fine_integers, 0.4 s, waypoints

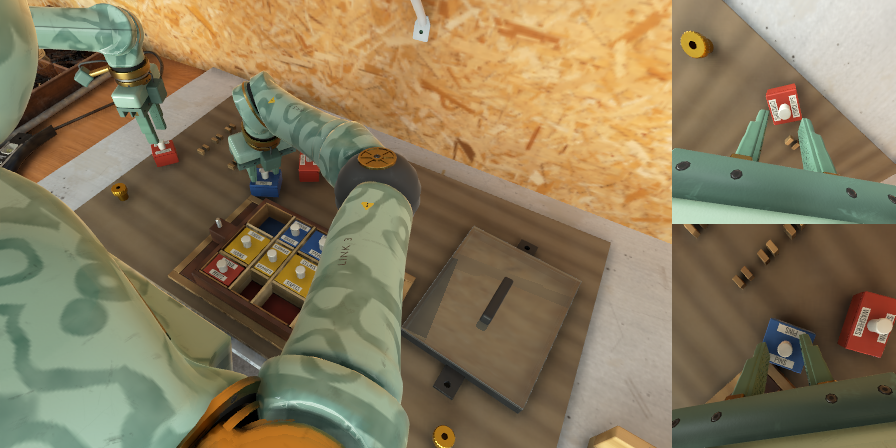R 545 174 63, 15 27 -95, 87 -49 0, 36. L 498 415 92, 0 0 -100, 88 48 0, 36. Base. Camera 114 -270 639, 53 34 -78, 54 -84 0
54476,17365,6309,-25533,-14954,-4052,3582,49761,41512,9172,16044,27002,-44,3580,0,0,0

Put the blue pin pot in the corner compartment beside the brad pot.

54545,17294,6600,-25542,-14948,-4059,882,49706,41492,9234,15990,26965,-95,3580,-5,-14,-3
